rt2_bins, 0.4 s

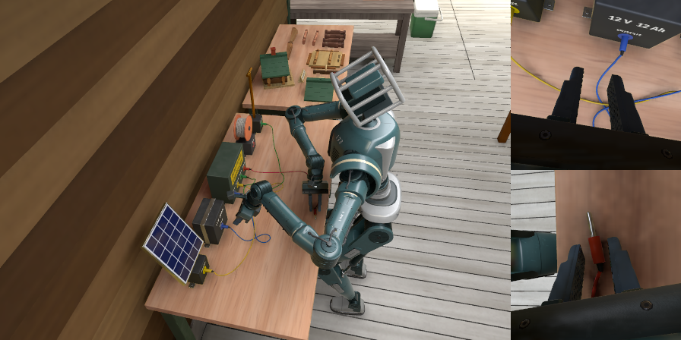R 198 131 25, -9 50 -86, 98 18 0, 26. L 465 365 184, 52 1 -86, 0 -100 -1, 27. Base. Camera 76 1189 1298, 24 -68 -69, -96 -25 -9

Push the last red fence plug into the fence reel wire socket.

0 128 128 119 128 128 128 195 128 128 128 128 128 128 193 128 128 128
